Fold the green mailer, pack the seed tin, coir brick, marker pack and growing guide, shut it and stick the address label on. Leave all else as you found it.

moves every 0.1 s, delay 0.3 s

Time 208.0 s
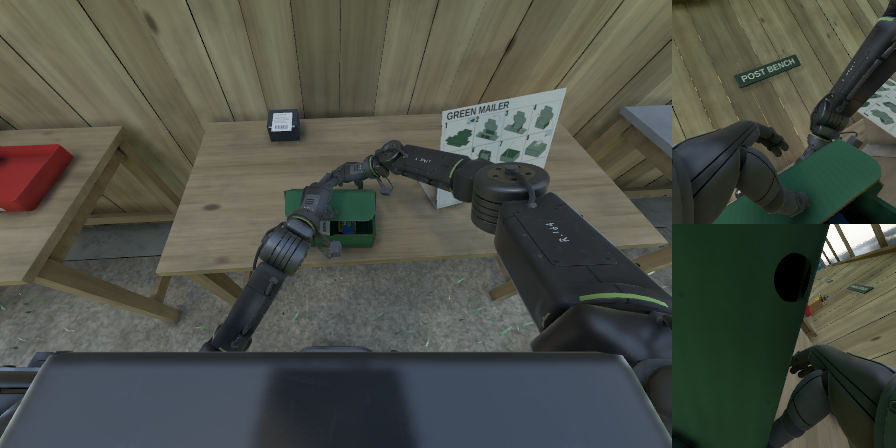C558 R507647374485596522402483505081t513494603i518589604m503589605r489590602l476588586e567576306 L499612336539573556492563423054t513494604i520427605m505426605r492466555l482467550e438627239 E500558

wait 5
Lt500502500
hold
hold
Rt502500500
hold
Lt501502499
hold
hold
Lt500501500
Rt502500500
hold
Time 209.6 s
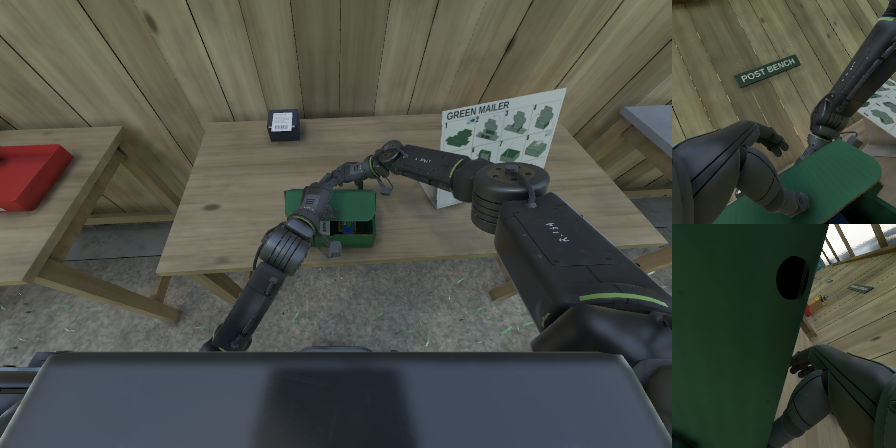C558 R507647374485596522402483505081t514494603i518589604m503589605r489590602l476588586e567576306 L500612336539573556492563423056t513495604i520427605m505426605r492466555l482467550e438627239 E500558

Rt503500500 Lt499500500
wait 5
Lt499500501
hold
Lt499499501
hold
hold
Lt499500499
hold
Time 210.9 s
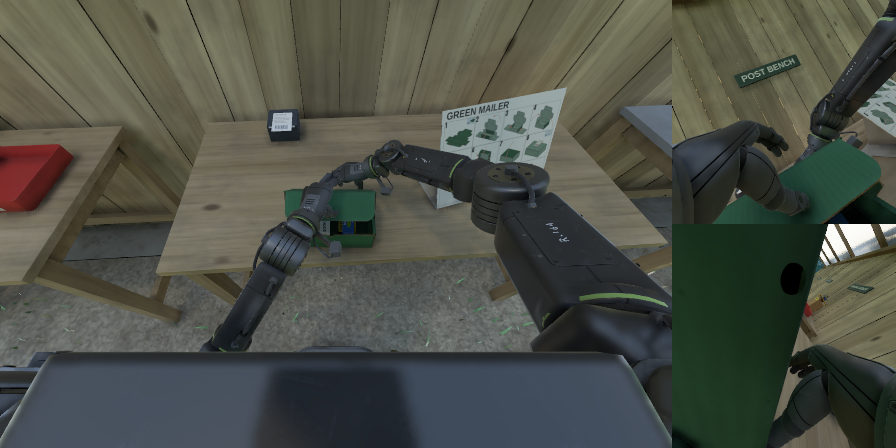C558 R507647374485596522402483505081t514494603i518589604m503589605r489590602l476588586e567576306 L500612336539573556492563423055t513495605i520427605m505426605r492466555l482467550e438627239 E500558

hold
hold
hold
hold
Lt498500500
hold
hold
hold
hold
hold
Lt499500500
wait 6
Rt502500500
hold
hold
hold
hold
Lt499500501
hold
hold
Rt501499500
hold
Lt499500499
